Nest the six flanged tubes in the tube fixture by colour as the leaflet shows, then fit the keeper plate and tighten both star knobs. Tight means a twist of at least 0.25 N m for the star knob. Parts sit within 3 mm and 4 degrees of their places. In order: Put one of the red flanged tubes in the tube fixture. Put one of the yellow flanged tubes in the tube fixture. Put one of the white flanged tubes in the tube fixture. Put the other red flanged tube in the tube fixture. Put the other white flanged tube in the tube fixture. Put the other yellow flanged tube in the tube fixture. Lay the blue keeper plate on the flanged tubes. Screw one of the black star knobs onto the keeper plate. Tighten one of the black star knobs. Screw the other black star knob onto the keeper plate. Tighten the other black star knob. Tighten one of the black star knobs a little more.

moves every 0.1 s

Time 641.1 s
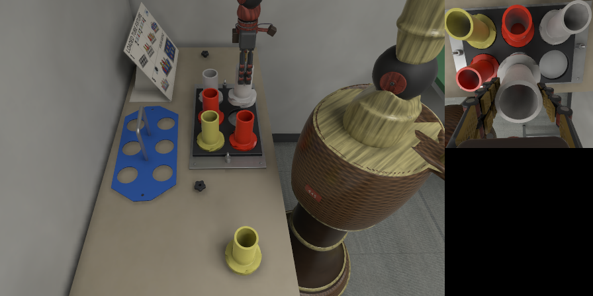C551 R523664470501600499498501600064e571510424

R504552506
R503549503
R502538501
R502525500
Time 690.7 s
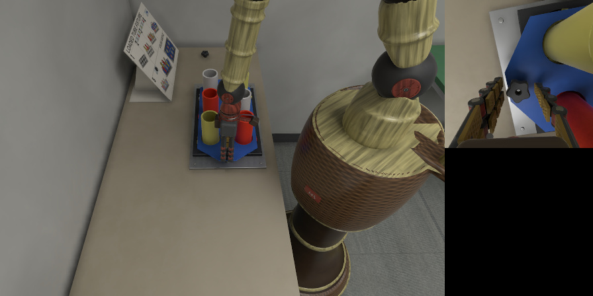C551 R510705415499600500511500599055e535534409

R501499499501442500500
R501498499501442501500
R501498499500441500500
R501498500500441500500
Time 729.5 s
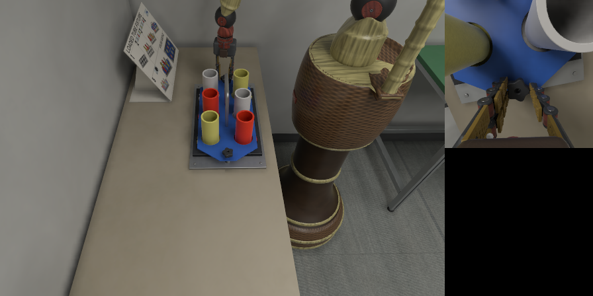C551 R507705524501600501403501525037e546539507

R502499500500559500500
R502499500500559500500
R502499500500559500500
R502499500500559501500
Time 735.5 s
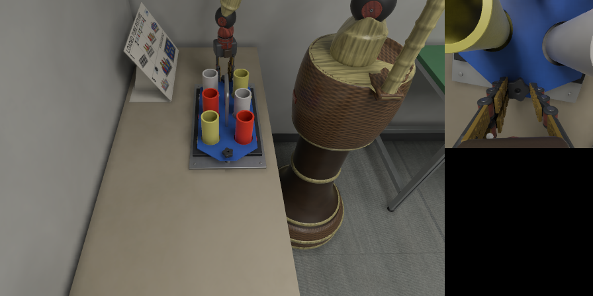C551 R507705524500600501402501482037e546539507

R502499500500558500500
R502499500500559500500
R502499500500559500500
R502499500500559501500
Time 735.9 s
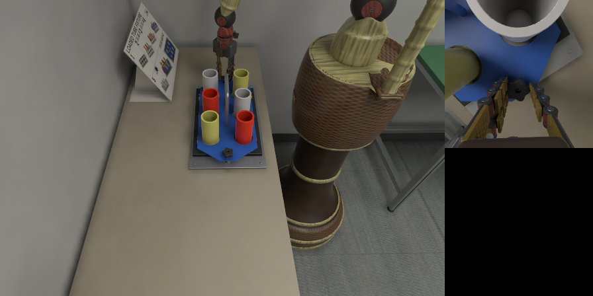C551 R507705524501600501420501561037e546539508

R502499500500559501500
R502499500500559501500
R502499500500559501500
R502499500500559501500
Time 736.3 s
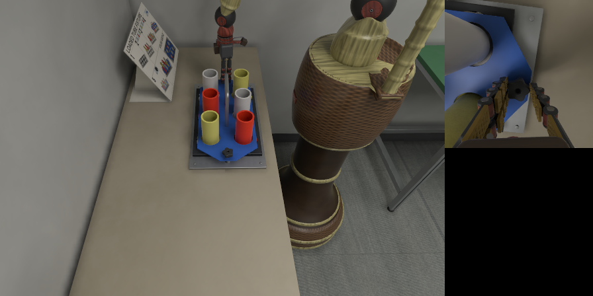C551 R507705525501600500482500598037e546540508

R502499500500558501500
R502499500500558501500
R502499500500559501500
R502499500500559501500
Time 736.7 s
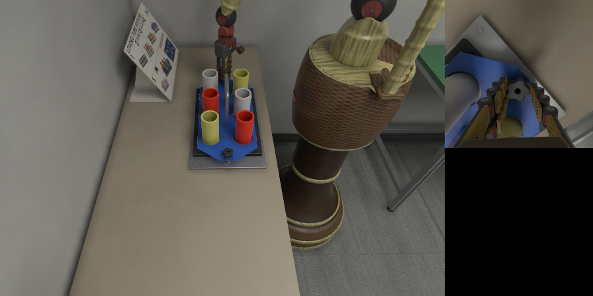C551 R507705524501600499561500580037e547539508

R502499500500558501500
R502499500500558501500
R502499500500559501500
R502499500500559501500
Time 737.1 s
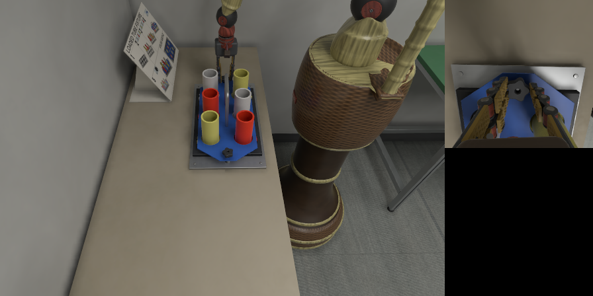C551 R508705524500600499600500498037e547539508

R502499500500559501500
R502499500500559501500
R502499500500558501500
R502499500500558501500
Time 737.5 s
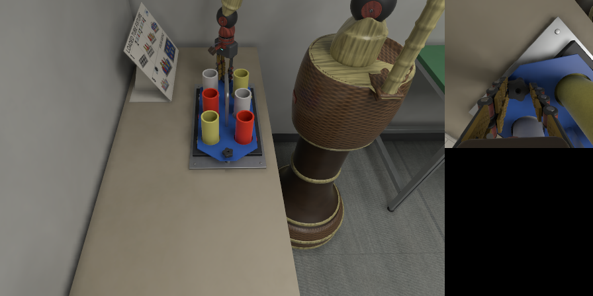C551 R507705524500600500566500424037e547539508

R502499500500559501500
R502499500500555500517
R502499500500536500500
R502499500500515500500
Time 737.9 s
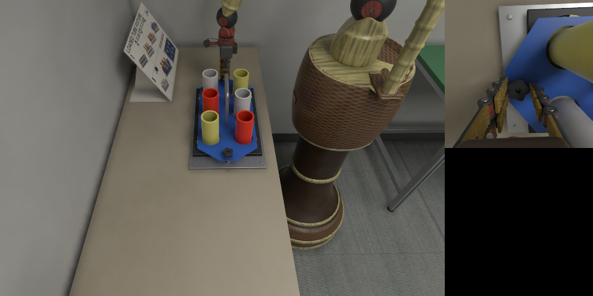C551 R507705524499600500500500400037e546539508

hold
hold
hold
R500498500501496500500
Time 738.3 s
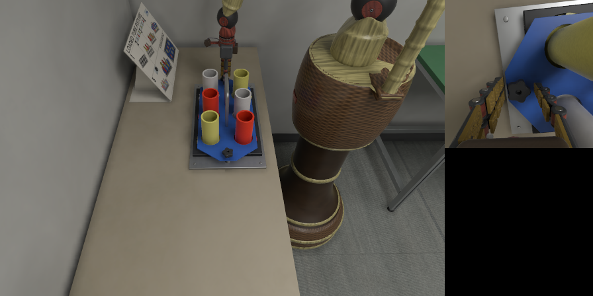C551 R508705524499600500497500400054e546539508

R501498500501477500500
R501498499500456500500
R502498500500444500500
R501498500500441500500
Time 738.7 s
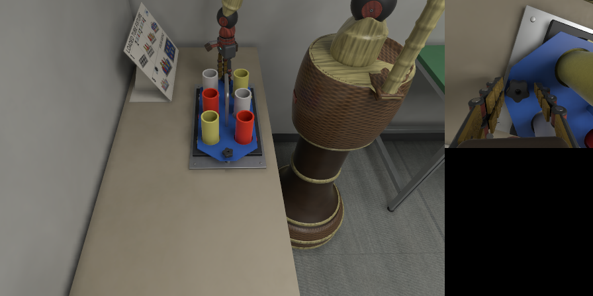C551 R508705524499600500547500412054e546539508

R501498500500441500500
R501499500500441500500
R501499500500441500500
R501498500500442500500
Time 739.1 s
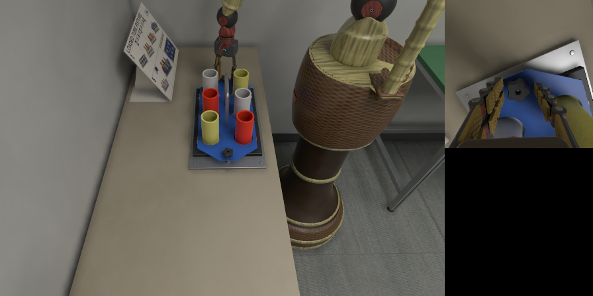C551 R508705524500600499594500466054e547539509

R501498500501442500500
R501498500501441500500
R501499500500441500500
R500498500500441500500
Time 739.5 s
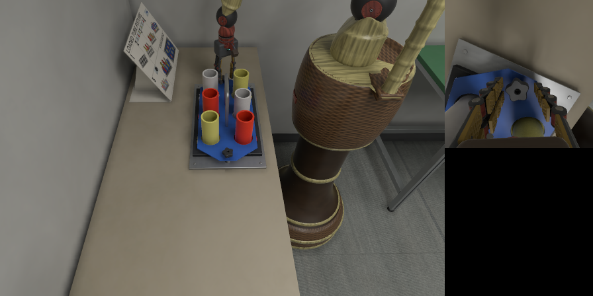C551 R507705525500600499583500556054e547539509

R500499500500442500500
R500498499500442500500
R500498499501442500500
R500498499501441500500
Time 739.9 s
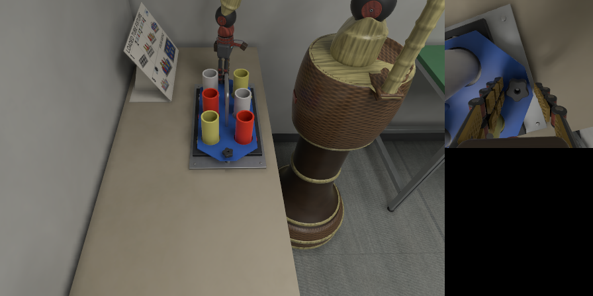C551 R507705525501600499514501599054e546540508

R500499498500441500500
R500499498500441500500
R500498499500442500500
R501498499501442500500
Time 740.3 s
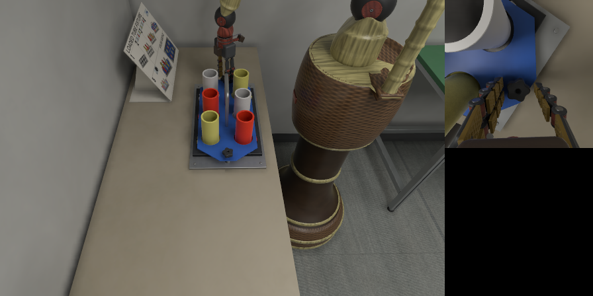C551 R507705524501600500435501576054e546540508

R501498499501442501500
R502498498500441500500
R502498498500441500500
R502499498500445500475
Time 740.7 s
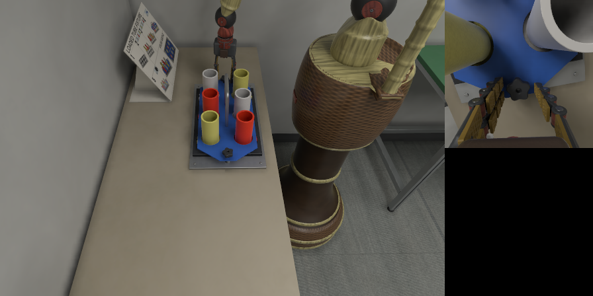C551 R507705524501600501401501513054e546539508

R501499499500464500500
R501498499500485500500
hold
hold
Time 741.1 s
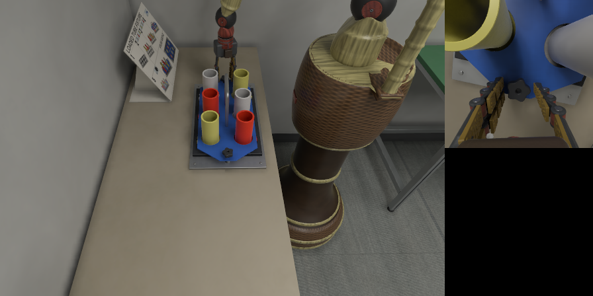C551 R507705524500600501404501471050e546539507

hold
hold
hold
hold
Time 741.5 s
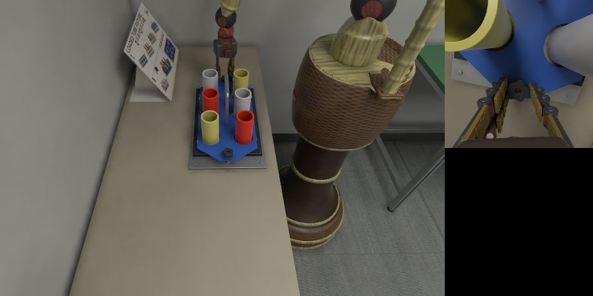C551 R507705524500600501404500471037e546539507

R502499500500522500500
R502499500500543500500
R502499501500554500500
R502499501500555500500
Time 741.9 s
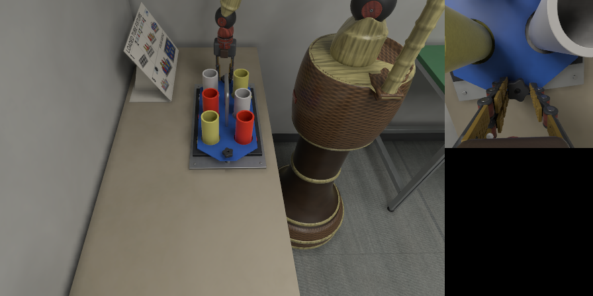C551 R507705524500600501400500508037e546539508

R502499501500555500500
R502499501500555500500
R502499501500555500500
R502499500500555500500
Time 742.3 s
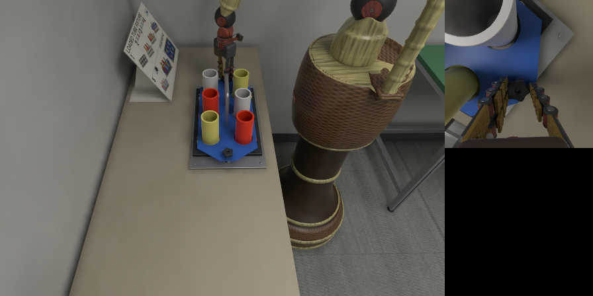C551 R507705524501600500435500576037e546540508

R502499500500555500500
R503499500499555501500
R503499500500555501500
R502499500500555500500
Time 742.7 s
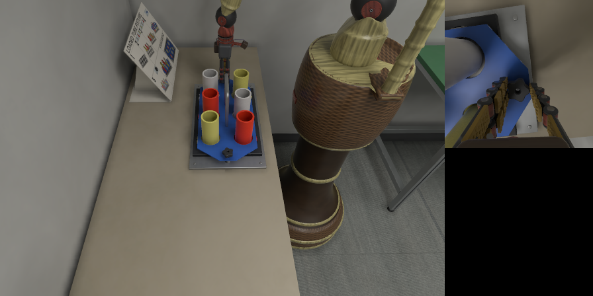C551 R507705525500600500517500599037e547540508

R502499500499555500500
R502499500499554500500
R502499500499554500500
R502499500500554500500
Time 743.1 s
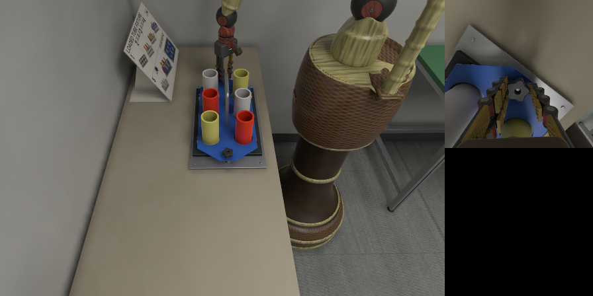C551 R507705525500600499581500559037e547540509

R502499499500555500500
R502499499499555500500
R502499499499554500500
R502499500500554501500
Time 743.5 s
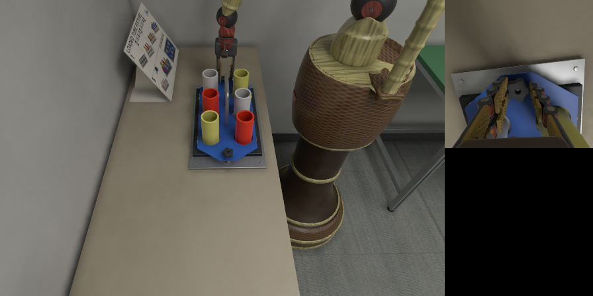C551 R508705524500600499599500485037e546539509

R502499499500554501500
R501499500500555500500
R501499500500555500500
R501499500500554501500
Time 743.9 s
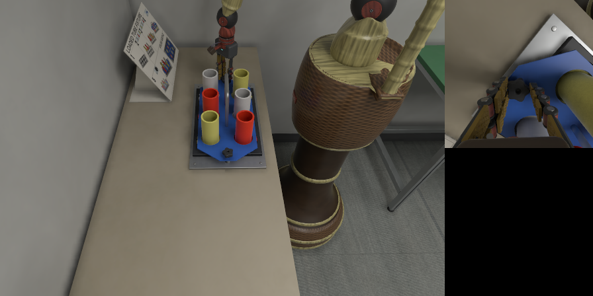C551 R507705524500600500560500420037e546539508

R501499500500554501500
R501499500500551500517
R501499500500534500500
R502498500500514500500
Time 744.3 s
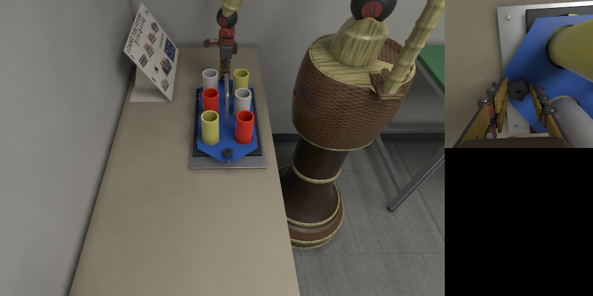C551 R507705524499600500498500400037e546539508

hold
hold
hold
R500499499500496500500
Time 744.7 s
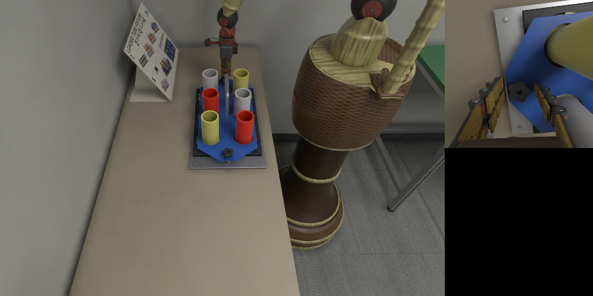C551 R508705524499600500496500400054e546539508

R500499500501477500500
R501498500501456500500
R502498500500444500500
R502498500500441500500
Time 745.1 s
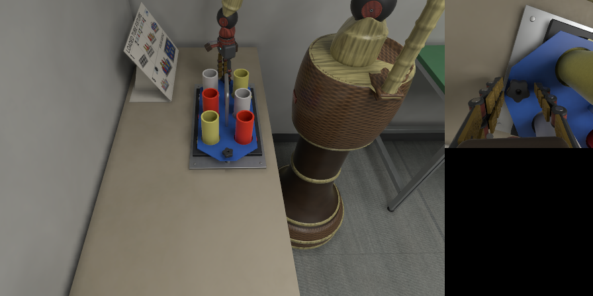C551 R507705524499600500536501407054e546539508

R501498500500441500500
R501498500500441500500
R501499500500442500500
R501499500500442500500
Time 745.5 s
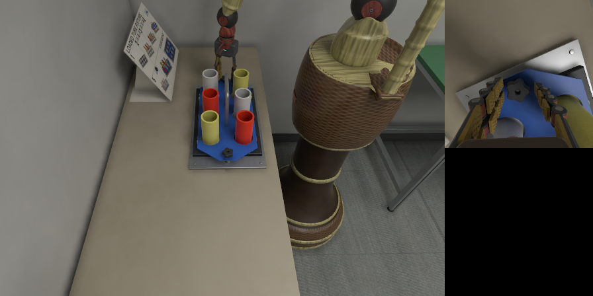C551 R508705524500600499597500475054e546539509

R500498500501441500500
R501498500501441500500
R501498500500441500500
R501499500500442500500
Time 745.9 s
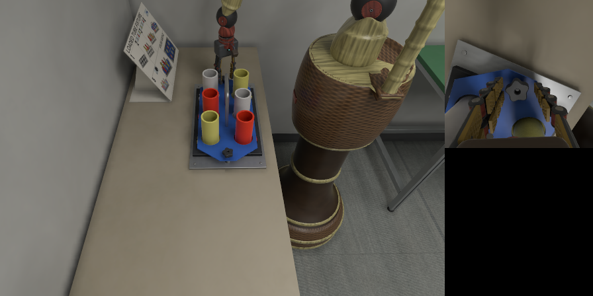C551 R507705525500600499583500555054e546539509

R500499500500442500500
R500499499501441500500
R500498499501441500500
R500498498500441500500
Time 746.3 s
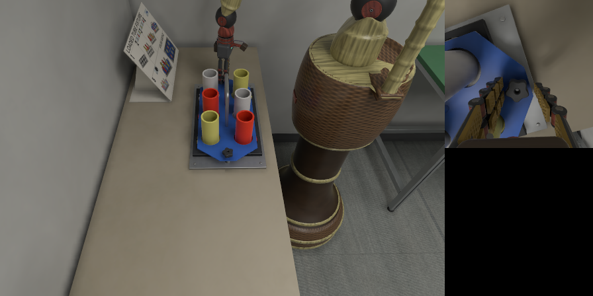C551 R507705525501600499525500597054e546540508

R500498499500442500500
R500498499501442500500
R501498499501441500500
R501498498500441500500
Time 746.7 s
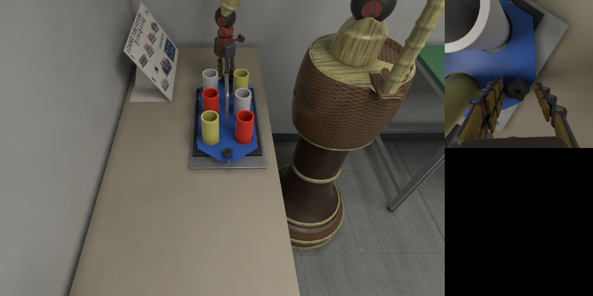C551 R507705525501600500445500584054e546540508

R501499498500442500500
R501499498500442500500
R501498498501441500500
R501498499501445500475
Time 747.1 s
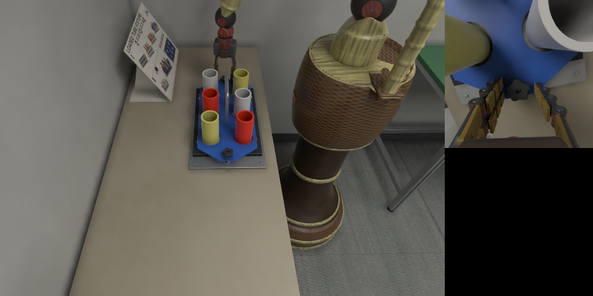C551 R507705524501600501400501504054e546540508

R502498499500464500500
R502499499500485500500
hold
hold
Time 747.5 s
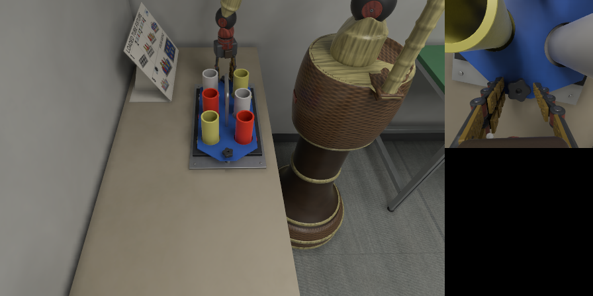C551 R507705524501600501404501472048e546540507

hold
hold
hold
hold
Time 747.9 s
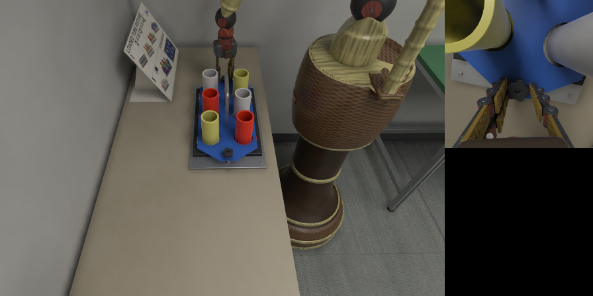C551 R507705524500600501404501472037e546539507

R502498500500523500500
R502498500499545500500
R502498500499556500500
R502498500500557500500
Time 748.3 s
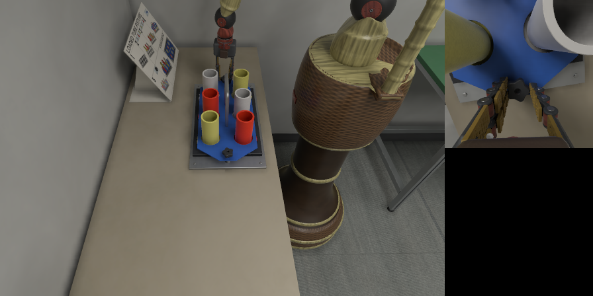C551 R507705524501600500402501521037e546540508

R502498500500557500500
R502498500500557500500
R502498500500557500500
R502498500500557501500
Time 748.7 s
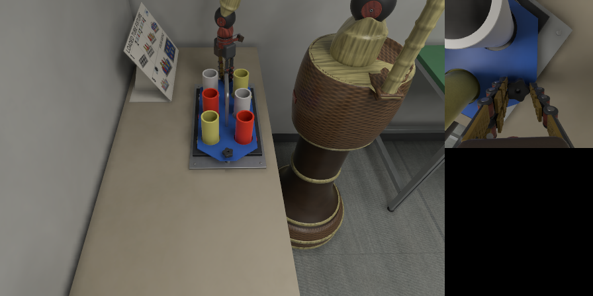C551 R507705524501600500439501579037e546540508

R502498500500557501500
R502498500500557500500
R502498500500557500500
R502498500500556500500
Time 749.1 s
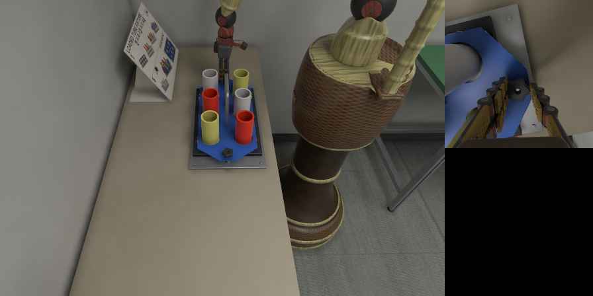C551 R507706525501600499526500597037e546540508

R502498500500556500500
R502498500500556500500
R502498500500556500500
R502498500500556500500
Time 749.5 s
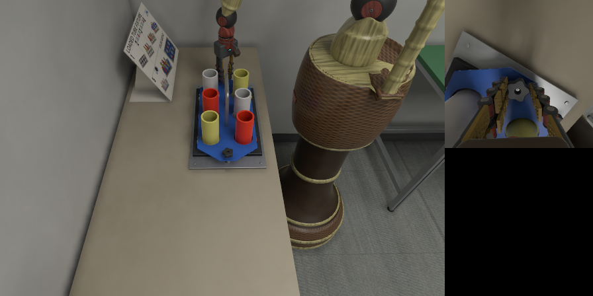C551 R507706524500600499587500549037e546540509

R502498500500557501500
R502498500500557501500
R502498500499556501500
R502498500499556501500
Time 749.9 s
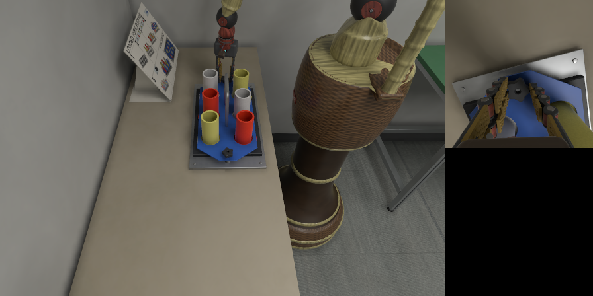C551 R508706524500600499596500471037e546540508

R502498500500556501500
R501498500500554500500
R501498500500544500500
R502498500500534500490
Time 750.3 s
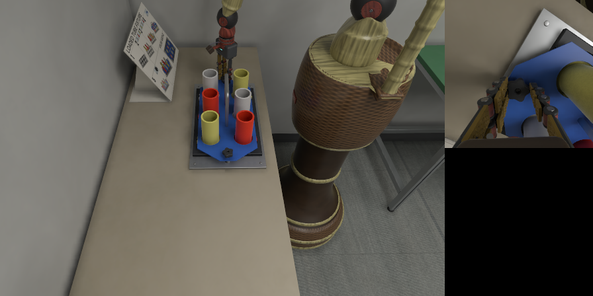C551 R507706524499600499552500414037e546539508

R502498500500527500500
R502498500500526500500
R502498500500526500500
R502498500500525500500
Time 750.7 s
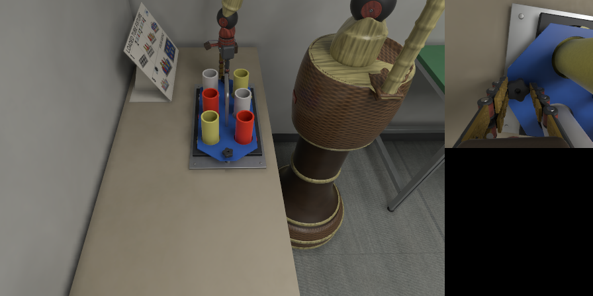C551 R507706524499600500521500402037e546539508

R502498500500516500500
hold
hold
R501498500500500500500
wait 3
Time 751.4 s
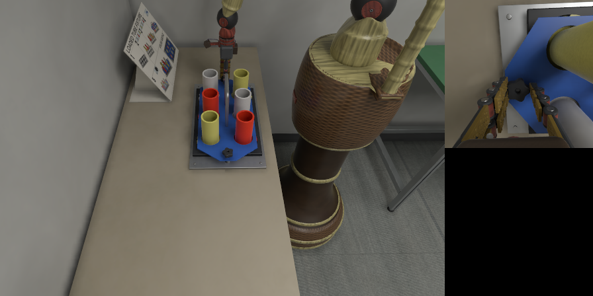C551 R507706524499600500503500400037e546539508

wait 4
R501498500500500500517
R501498500500501500500
R502498500500502500500
hold
hold
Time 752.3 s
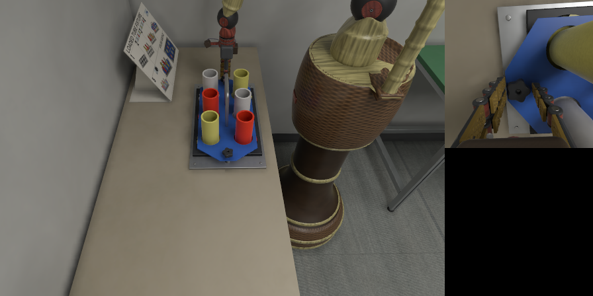C551 R508706524499600500501500400051e546539508

hold
hold
hold
hold
R501486500501500500505
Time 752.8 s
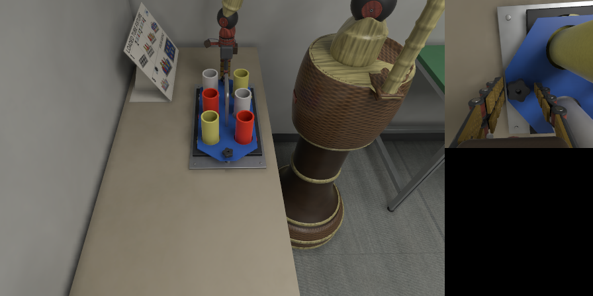C551 R508705524499600500501500400054e546539508

R502472500
R501456498500498500500
R503448495500495500500
R501443491500490500500
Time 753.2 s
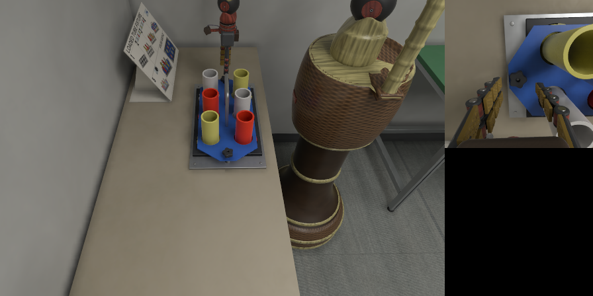C551 R508688523498600501506501400059e554528504

R501444486500485499500
R501446479500480499500
R501449471500477499500
R502456462500475499500
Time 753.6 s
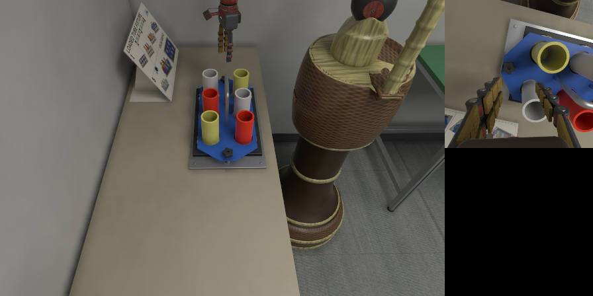C551 R508669516498600501530502404059e567513495

R502463455500475499500
R503473449500475499500
R502481446499475499500
R502490443499475499500
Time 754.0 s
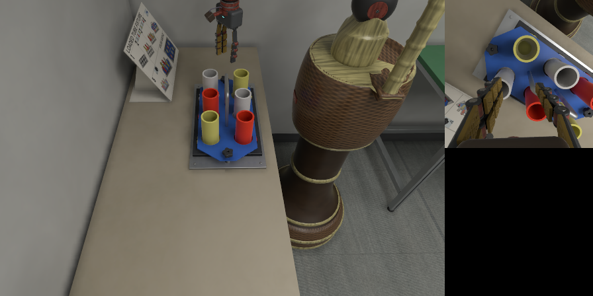C551 R508657493498600502564502423059e575506485

R502496442499475499500
R503499442499475499500
R503501442499475499500
R503502442499475500500
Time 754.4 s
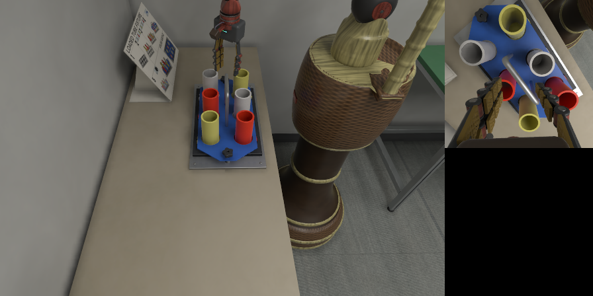C551 R508657470499600502587502450059e576506475

R503502442499475500500
R503502442499475499500
R503502442499475499500
R503503443498475499500
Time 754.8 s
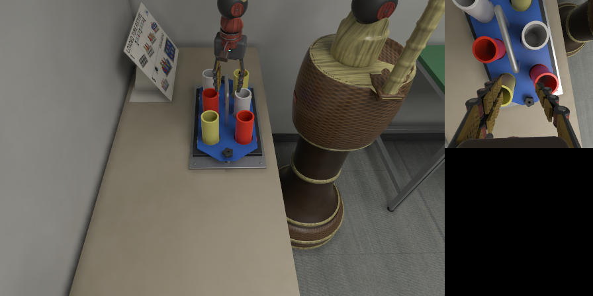C551 R509658446499600502599501483059e574507465

R503505444498475500500
R503512446499475500500
R503523450499475499500
R502536459499475499500
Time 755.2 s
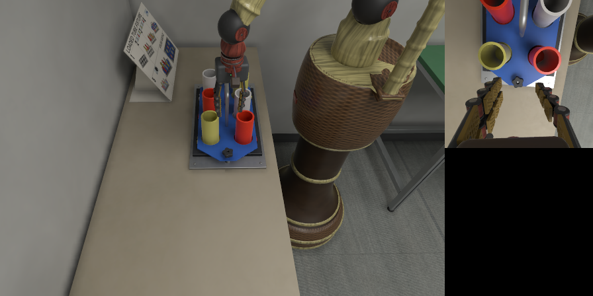C551 R509665424500600502598500519059e570512454

R501545469499475500500
R502552479499478500500
R502554486498481500500
R503554493498485500500
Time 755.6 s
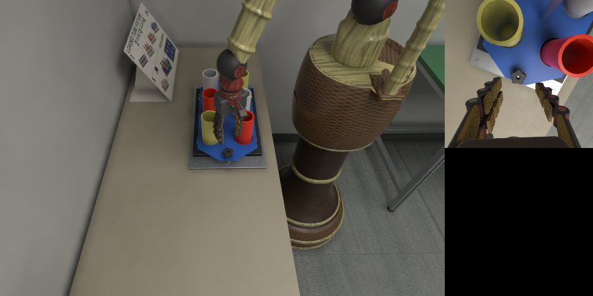C551 R509683416500600502590499544059e559525443

R502550496499490501500
R502541499
R502530500499498501500
R501521501
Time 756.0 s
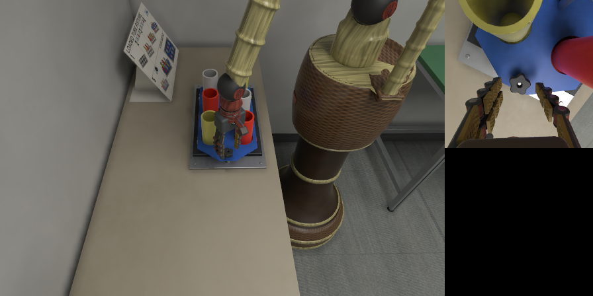C551 R510702415500600501585500553059e551537438

R502516501
R501509501
hold
hold
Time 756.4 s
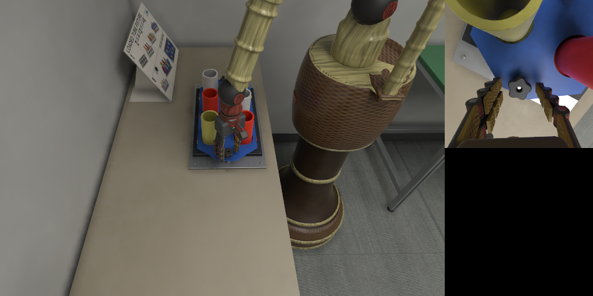C551 R510706415499600501585500553059e549541437

R501498501
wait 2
R501498502
R501498503
hold
